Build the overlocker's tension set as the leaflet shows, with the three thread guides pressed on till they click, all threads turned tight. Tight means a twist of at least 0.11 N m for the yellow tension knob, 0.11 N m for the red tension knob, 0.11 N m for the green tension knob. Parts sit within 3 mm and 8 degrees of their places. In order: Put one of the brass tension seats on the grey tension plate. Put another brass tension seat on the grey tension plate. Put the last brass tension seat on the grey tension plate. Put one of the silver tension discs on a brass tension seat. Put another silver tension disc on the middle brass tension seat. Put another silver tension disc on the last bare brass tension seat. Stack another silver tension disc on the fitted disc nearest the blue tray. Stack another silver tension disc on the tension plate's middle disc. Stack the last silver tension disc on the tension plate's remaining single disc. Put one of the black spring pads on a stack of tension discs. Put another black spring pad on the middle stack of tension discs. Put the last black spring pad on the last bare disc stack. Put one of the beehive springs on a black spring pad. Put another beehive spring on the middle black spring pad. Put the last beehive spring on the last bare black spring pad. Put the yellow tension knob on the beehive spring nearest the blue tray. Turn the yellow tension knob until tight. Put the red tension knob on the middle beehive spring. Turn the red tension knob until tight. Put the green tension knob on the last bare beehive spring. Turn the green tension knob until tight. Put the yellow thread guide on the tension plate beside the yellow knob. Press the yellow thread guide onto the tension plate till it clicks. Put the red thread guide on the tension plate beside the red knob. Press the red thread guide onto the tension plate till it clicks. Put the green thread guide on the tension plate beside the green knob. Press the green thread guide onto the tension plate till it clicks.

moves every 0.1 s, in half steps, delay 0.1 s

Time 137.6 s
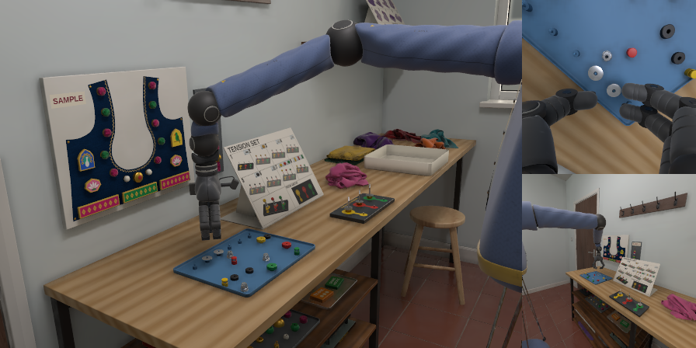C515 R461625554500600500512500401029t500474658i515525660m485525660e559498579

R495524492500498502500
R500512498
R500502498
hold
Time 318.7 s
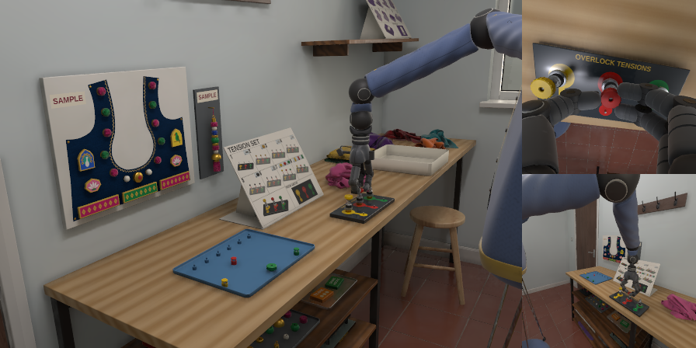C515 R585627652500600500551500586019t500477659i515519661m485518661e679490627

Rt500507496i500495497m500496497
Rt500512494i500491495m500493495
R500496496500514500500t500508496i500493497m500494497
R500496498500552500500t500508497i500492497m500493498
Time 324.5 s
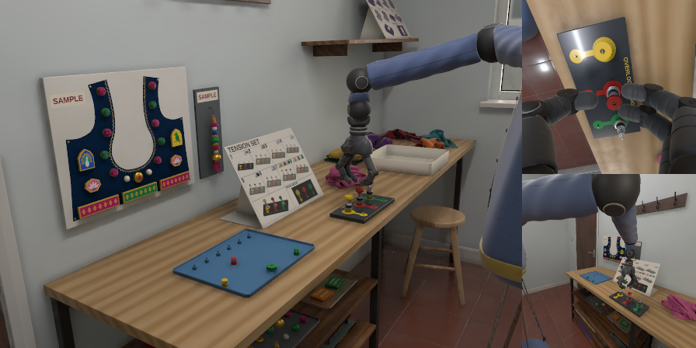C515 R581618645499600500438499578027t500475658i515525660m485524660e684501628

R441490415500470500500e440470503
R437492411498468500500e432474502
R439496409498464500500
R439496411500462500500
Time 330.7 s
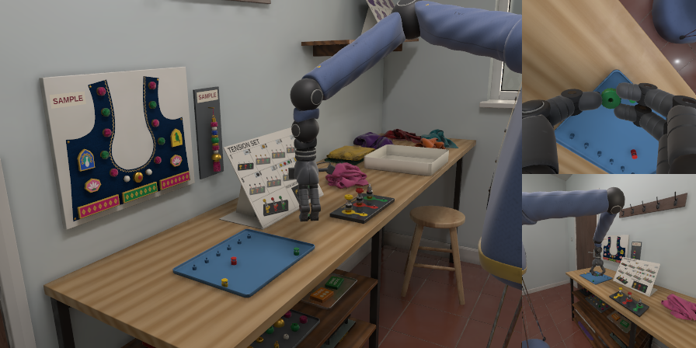C515 R532620576500600500515500401016t500480658i515518660m485518660e614481616

R559496583500432500500e573484520
R561498583500430498500e571486518
R561496583502428500500e569486514
R561496583502428500500e569484512
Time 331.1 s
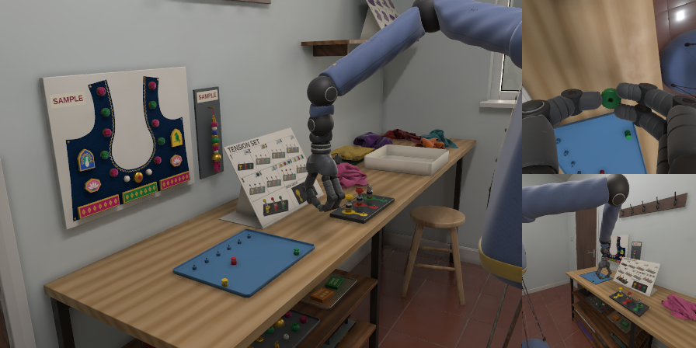C515 R545620595500600499563500422016t500480658i515518660m485518660e631477621

R561496583500428500500
R561496583500430498500
R561496583502432498500e569506512
R560496581502432500500e585538519
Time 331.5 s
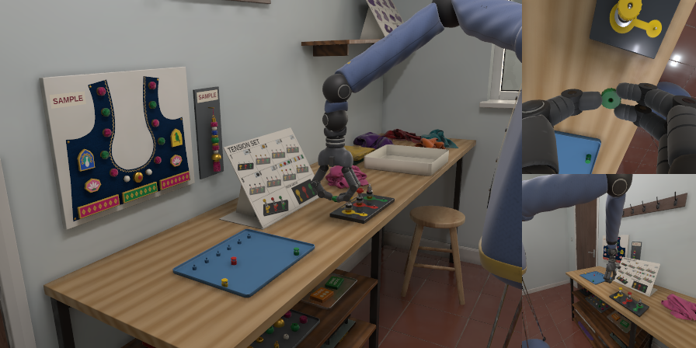C515 R559620614500600499594500466016t500480658i515518660m485518660e646473623

R558498579502434500500e591560521
R560498581502436500500e587566517
R559498583500438500500e583570513
R561498583500440498500e574558508
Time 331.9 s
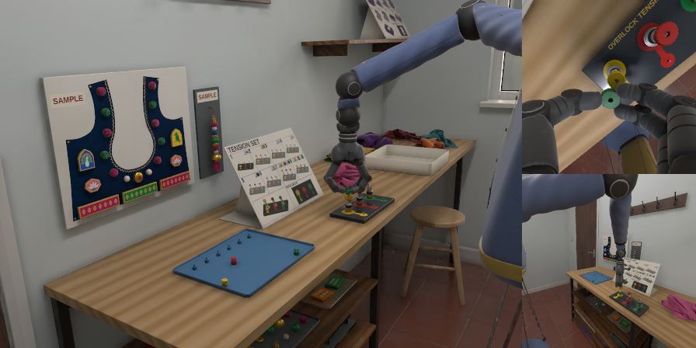C515 R572620632500600500599501515016t500480658i515518660m485518660e666483627

R561498583502444498500e562536501
R560496581502446500500e556528499
R560496579502452500500
R556496577502458500500
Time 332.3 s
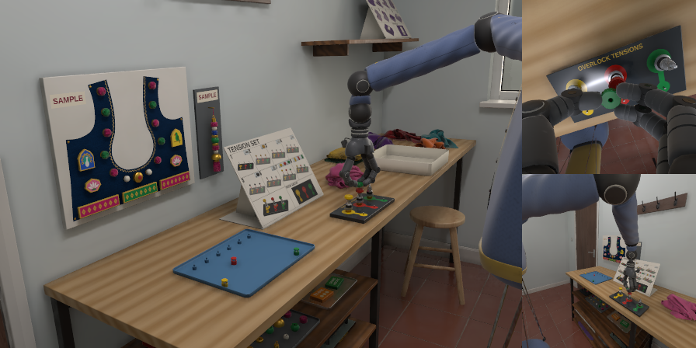C515 R585620651500600499584501554016t500480658i515518660m485518660e681493627

R550498570502466498500
R541498558502474498500
R531500543502480500500
R522504528502488500500
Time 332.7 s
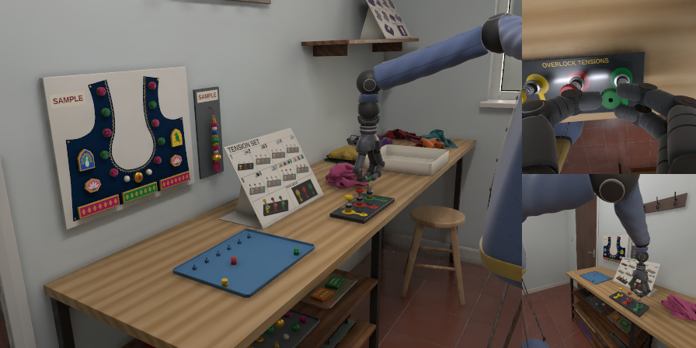C515 R596621666500600500569500573016t500480658i515518660m485518660e688494627

R515504515
hold
R500498498
hold
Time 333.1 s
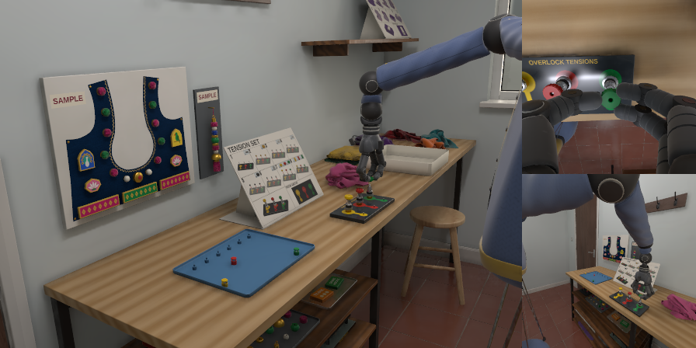C515 R598622670500600500566500575016t500480658i515518660m485518660e689494627

R500496496500498500500
hold
hold
R500502500
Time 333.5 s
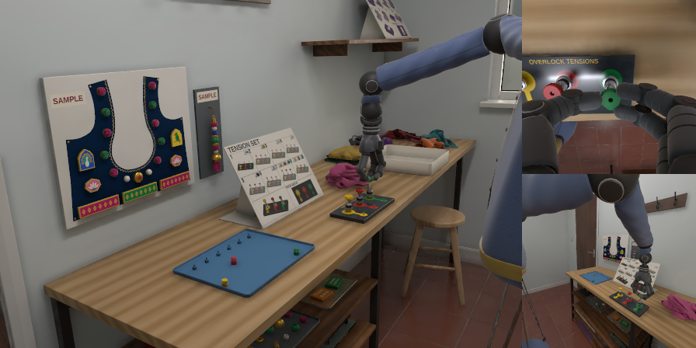C515 R598622669500600500566500576016t500480658i515518660m485518660e689494627

R500508500
R500510498
R500506498
R500504498
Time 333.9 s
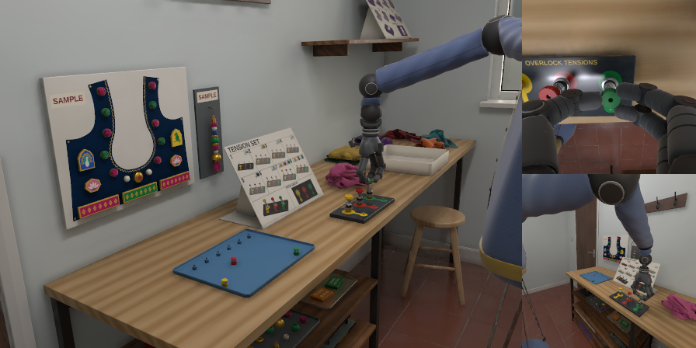C515 R598624670500600500566500575016t500480658i515518660m485518660e688495627

R500506496
R500508496
R500506498
R500502498
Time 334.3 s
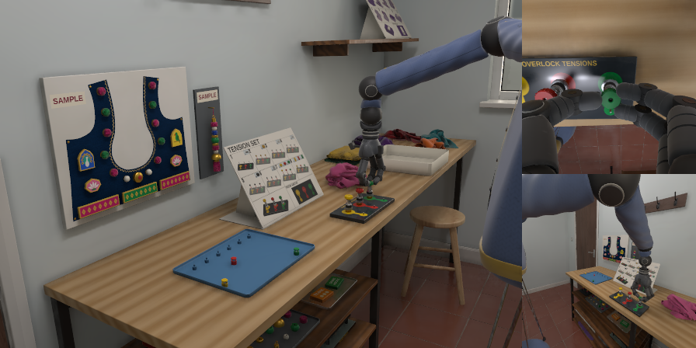C515 R598627670500600500566500575016t500480658i515518660m485518660e688496627

hold
hold
R500498498500542500500e492502501
R498498498500584500500
R498498500500598500500
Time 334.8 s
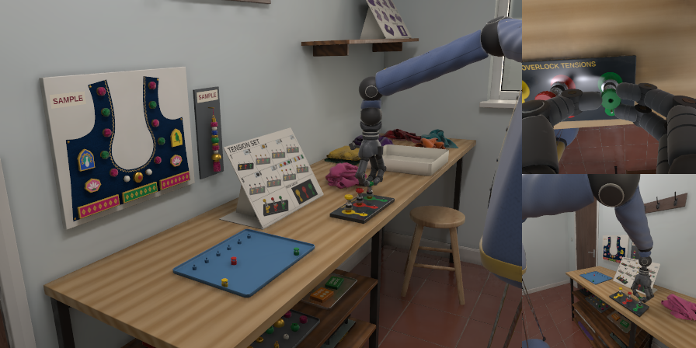C515 R598627670500600500574500567016t500480658i515518659m485518660e688496627

R500498500500598500500
R500498500500598500500
R500498500500598500500e496514502
R500500500500598500500t500503499i500496498m500496498
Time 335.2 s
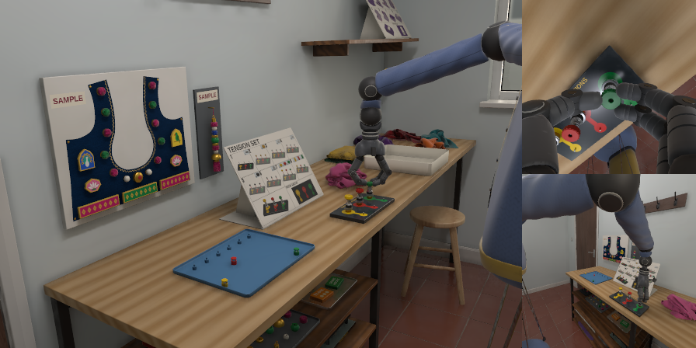C515 R598627670500600500600500499016t500480658i515518659m485518660e689500627

R500498500502598500500
R502498500500598500500
R502498500500598500500e494512502
R502498500500600500500
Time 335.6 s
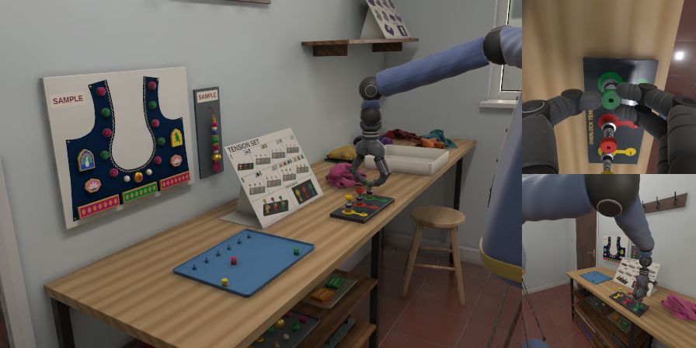C515 R598627671500600500579501438016t500480658i515518659m485518659e690503627

R502498498500598500500
R502498498500596500500
R502498498500594500500
R502498498500594500500e494508500
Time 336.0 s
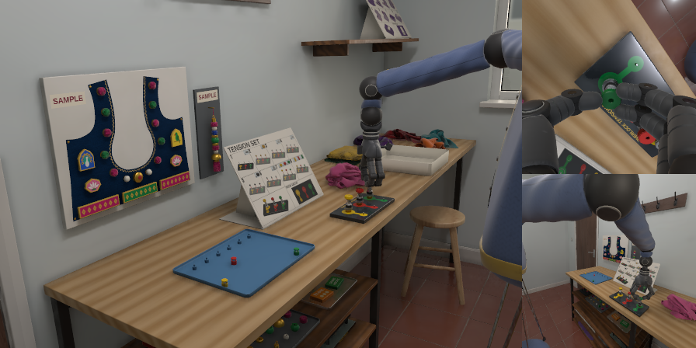C515 R598627671500600500507500400016t500480658i515518659m485518659e691506627

R502498496500594500500
R502498496500594500500
R502498496500594500500
R502498496500594500500e498510500
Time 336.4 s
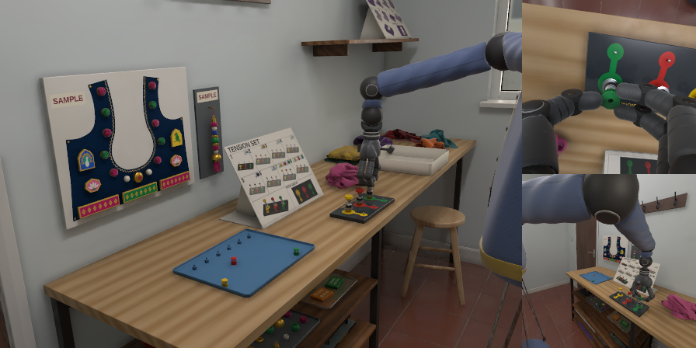C515 R599627671500600500440500420016t500480658i515518659m485518659e692508627

R502498494498594500500
R502498494498594500500
R500498494500592500500
R500498494500592500500e498510500
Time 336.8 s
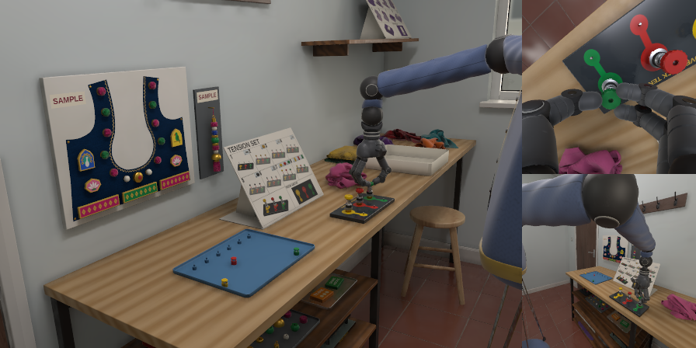C515 R599627671500600500402500480016t500480658i515518659m485518659e693510627

R500498494500594500500
R500498494500594500500
R500498494500594500500
R498498494500594500500e494508503
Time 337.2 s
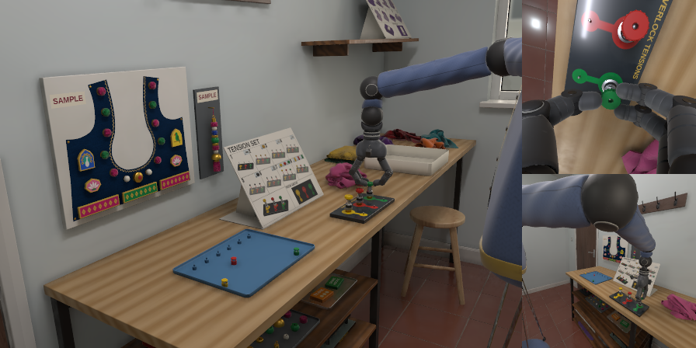C515 R599627670500600500413500549016t500480658i515518659m485518659e694512627

R498498494500594500500
R498498494502592500500
R498498494500592500500
R498498494500580500500e496506500
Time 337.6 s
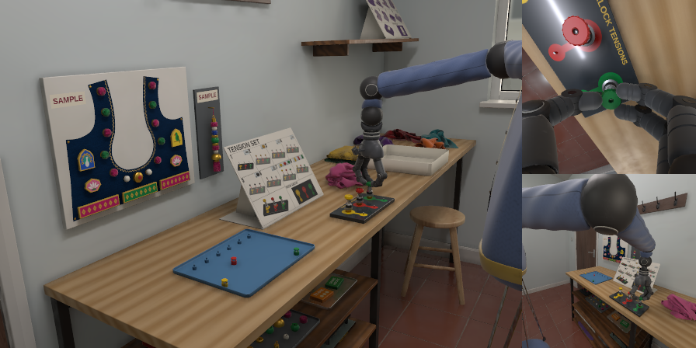C515 R599627670500600500466500594016t500480658i515518659m485518659e694514627

R498498496500542500500
R500498496500512500500
R500498494
hold
